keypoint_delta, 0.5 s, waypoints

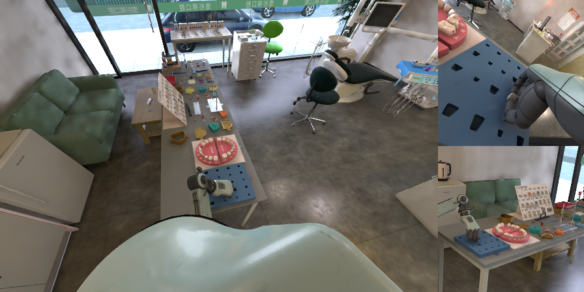R 23 837 323, 0 100 0, 98 0 17, 8, tips 23 37 129, 24 75 131, 8 52 89, -13 48 80. Base. Head -35 52. Camera 835, 0 78 62, 100 0 0

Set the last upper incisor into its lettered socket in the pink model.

R499500500508501501494501499t500504500i500496500m500500500r500500500 B500500500 E500500
